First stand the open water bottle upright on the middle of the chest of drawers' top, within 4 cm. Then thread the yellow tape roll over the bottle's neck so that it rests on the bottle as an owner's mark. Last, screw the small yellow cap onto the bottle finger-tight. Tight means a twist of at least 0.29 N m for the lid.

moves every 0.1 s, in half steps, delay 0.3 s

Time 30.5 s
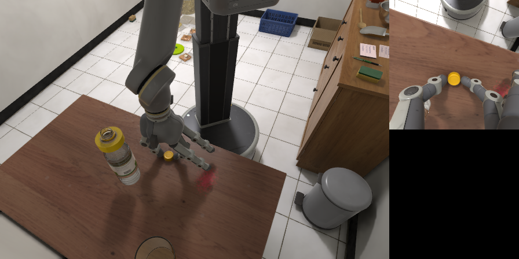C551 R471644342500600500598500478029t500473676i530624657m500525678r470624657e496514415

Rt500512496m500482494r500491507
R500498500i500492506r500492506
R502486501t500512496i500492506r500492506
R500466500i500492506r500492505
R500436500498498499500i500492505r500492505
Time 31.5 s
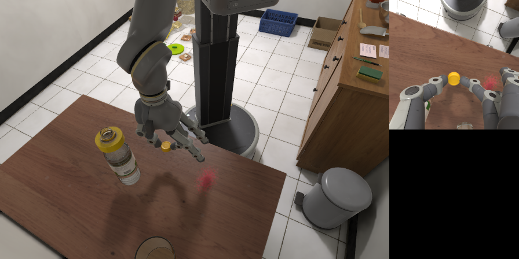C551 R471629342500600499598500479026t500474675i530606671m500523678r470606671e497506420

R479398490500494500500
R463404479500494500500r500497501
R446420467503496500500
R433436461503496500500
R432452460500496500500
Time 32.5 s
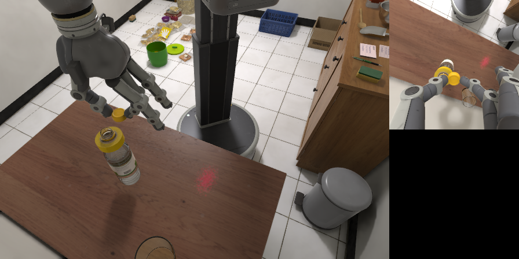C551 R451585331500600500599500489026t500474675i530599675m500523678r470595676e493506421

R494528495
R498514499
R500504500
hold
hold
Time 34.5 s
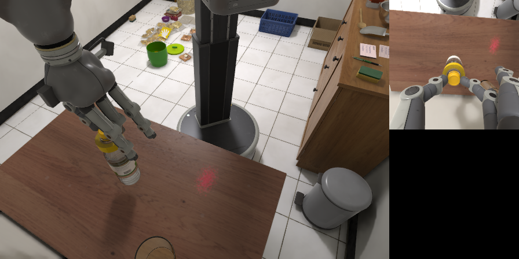C551 R444593326500600499580500441026t500474676i530599675m500523678r470595676e489521415

R499508502500600500500
R499506502502600501500
R499506502501602498500
R500508500500602500500
R499506502500600500500
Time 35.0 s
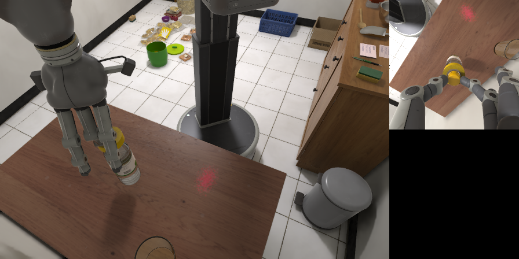C551 R444593327500600499508499400026t500474676i530599675m500524678r470595676e491521414

R500506503500600500500
R499508502501600498500
R500506503501600498500
R502506501500602500500
R502506501500602500500
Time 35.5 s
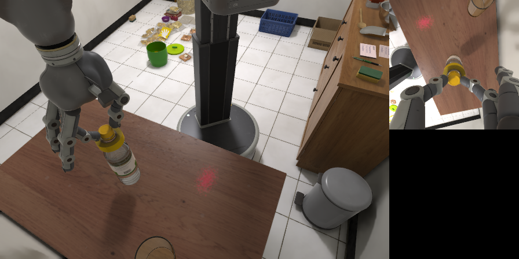C551 R444594327499600500423499436026t500474676i530599675m500524678r470595676e493522413

R500506500500600500500
R500508500500600500500
R502506501500602500500
R502506501501602498500
R501506498501598498500
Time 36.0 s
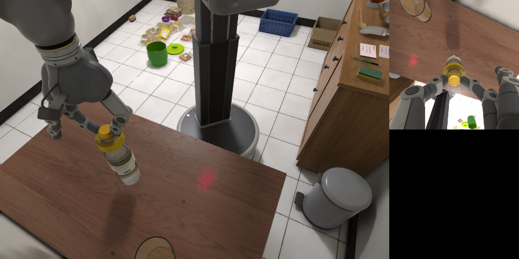C551 R444594327500600500406500535026t500474676i530599675m500523678r470595676e496523411

R501506498500586500500
R502504501500572500500
R502500501500552500500
R500500500500532500500
hold
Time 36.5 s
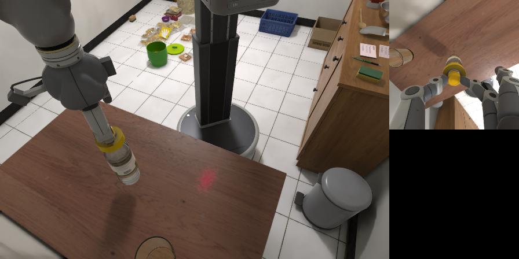C551 R444594327500600500458500591026t500474676i530599675m500523678r470595676e497524410

hold
R501500498500500500500
R500500500
R500498500t500504499m500494498
R500492500t500500501m500499500
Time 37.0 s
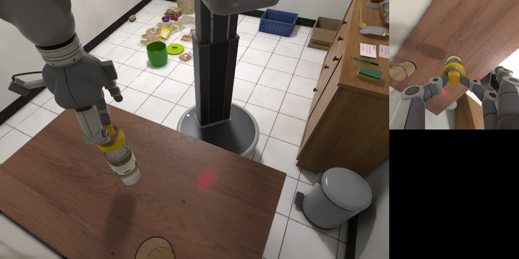C551 R444594327500600500477500597026t500474676i530599675m500524678r470595676e498525410

R500486500t500499500m500501500
R500482500t500498500m500502500
R499484502
R499492502i500510494m500502500r500512494
Ri500517489r500517491
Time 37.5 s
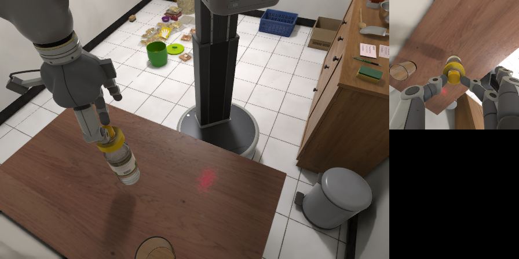C551 R444592327500600500477500597028t500473676i530599675m500524678r470595676e498524410

Ri500518487r500517490
Ri500513490r500516489
R502502501t500506500i500511491m500495500r500515489
R502504501
Rt500506500m500495500
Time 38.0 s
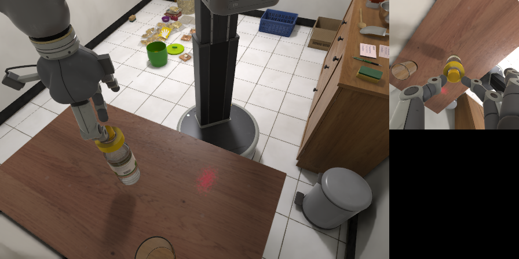C551 R444590327500600500477500597032t500471676i530616664m500526678r470612667e497524410

R500502500t500506500m500494500
Rt500506500m500495500
Rt500506500m500494500
Rt500506500m500494500
Rt500507499m500493499
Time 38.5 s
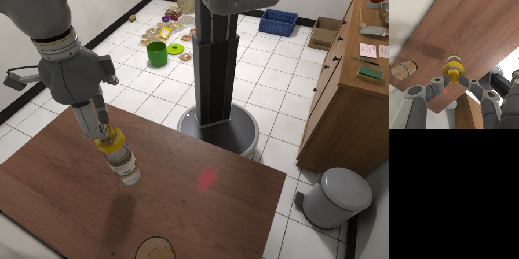C551 R444591327500600500477500597018t500479676i530624657m500520678r470625657e498524410

Rt500507499m500493499
R500502500t500507499m500493499
Rt500504499m500494498
Rt500508496i500495504m500487494r500497503
Rt500512494i500493506m500481491r500493506
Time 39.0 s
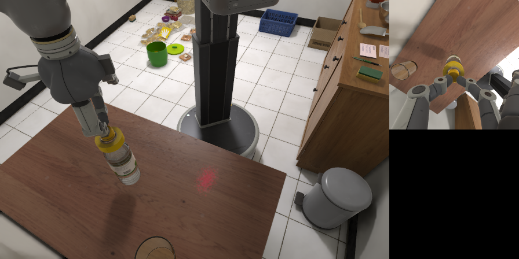C551 R444591327500600500477500597008t500485677i530624657m500515679r470625657e498524410

Ri500492506m500480491r500491508
Ri500492506r500492506
R500504500i500492506r500492506
R500508500i500492505r500494505
R500518500i500492505
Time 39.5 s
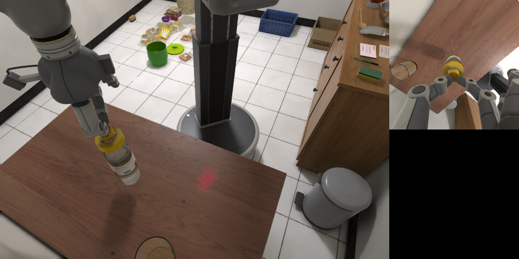C551 R444591327500600500477500597008t500485676i530616664m500515679r470616665e497524410

R500530500501504498500i500492505r500499500
R501542498501508498500i500492505r500498501
R501554498501514498500i500492505r500495503
R501562498503518500500i500492504r500494503
R501568498504522498500
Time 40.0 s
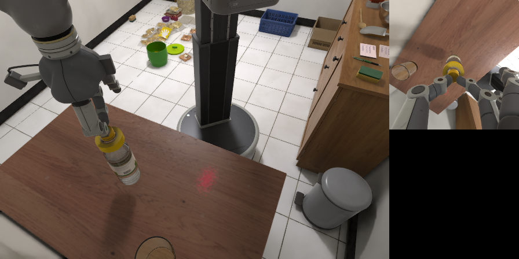C551 R444591327500600499479501598008t500484676i530605671m500515678r470608670e498524410

R501570498505526497500r500496502
R501570498507530495500i500498501r500495502
R500570497507532495500
R500570497507530495500r500496502
R500570497507528495500r500497501
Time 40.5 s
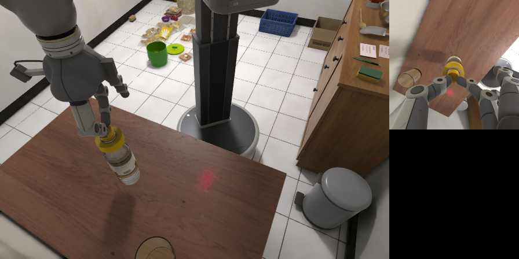C551 R444591328498600497501503600009t500483675i530596676m500515677r470600674e500522410

R500570497505526497500
R500570497507526498500
R495508490501494498500
hold
hold
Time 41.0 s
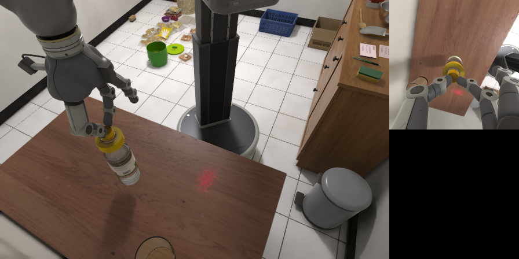C551 R444591327498600497525503597009t500483675i530595676m500515677r470595676e501523409

hold
hold
hold
hold
hold
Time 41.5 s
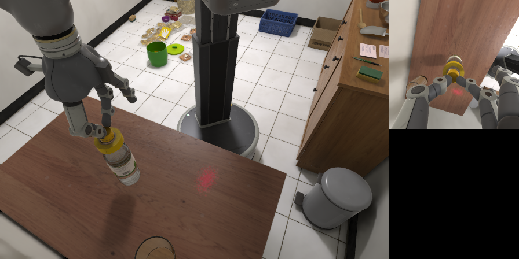C551 R444591327499600497518503598008t500483676i530595676m500514678r470595676e500523410

hold
R500510497
R502502501t500512495i500503498m500484493r500504499
R502490504t500505497i500515491m500492497r500516492
R503464505t500498499i500517491m500501499r500519489
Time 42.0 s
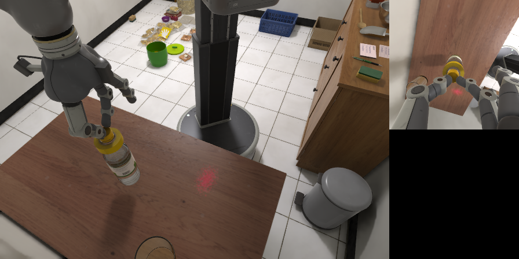C551 R444591326499600497518503598008t500483676i530595676m500514678r470595676e500523410

R505438507t500496500i500522486m500504500r500516490
R511430518i500518487r500515488
R514436527r500512490
R517446530r500508493
R515456531
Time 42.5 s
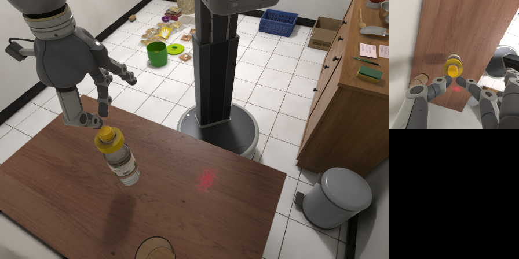C551 R445582328499600497518503598010t500482675i530616664m500516677r470615665e501519411

R513472524
R508486515
R505496507
hold
hold
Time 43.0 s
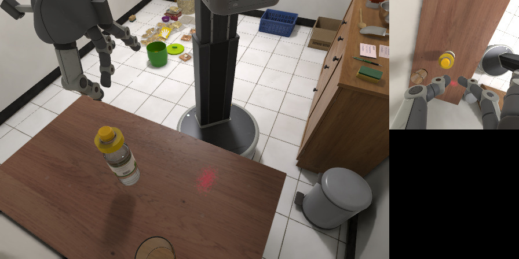C551 R448570335499600497518503598015t500480676i530625657m500518678r470624657e508505416

hold
hold
hold
hold
hold
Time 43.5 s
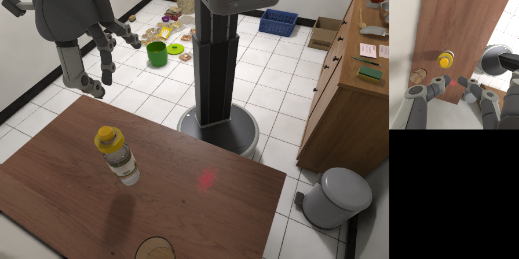C551 R449570336499600497518503598015t500480676i530625657m500518678r470624657e509504416

hold
hold
hold
hold
hold
